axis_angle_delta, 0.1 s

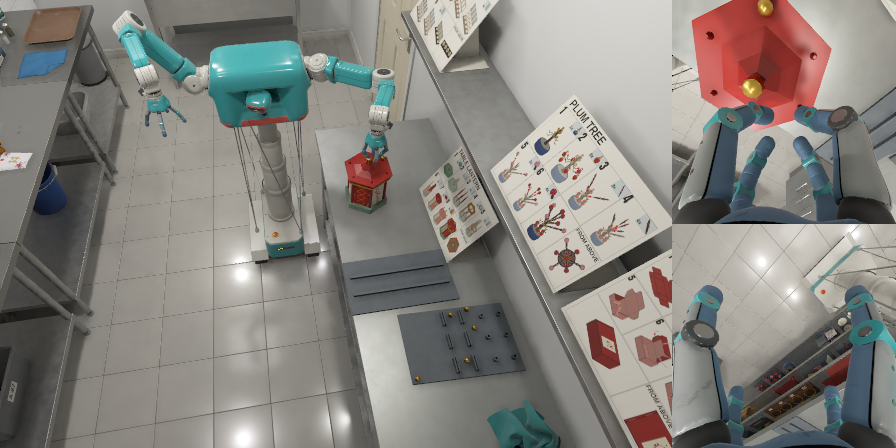R 292 -385 1284, 0 0 -100, 0 100 0, 126, tips 0 -73 123, 72 0 123, 0 72 123, -72 0 123. L 506 434 1175, -1 0 -100, 9 100 -1, 30, tips 0 22 123, 21 0 123, 0 -22 123, -22 0 123. Base. Camera 1739 73 2451, -58 10 -81, 16 99 0

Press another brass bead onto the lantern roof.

right position: 0.1 0.0 0.0
left position: 0.1 0.0 0.0; rotation: -0.02 1.00 -0.08 0.1; gripper: 3.0; thumb: 0.0 0.0 0.0; index: 0.0 0.0 0.0; middle: 0.0 0.0 0.0; ring: 0.0 0.0 0.0
base: 4.2 0.0 0.0
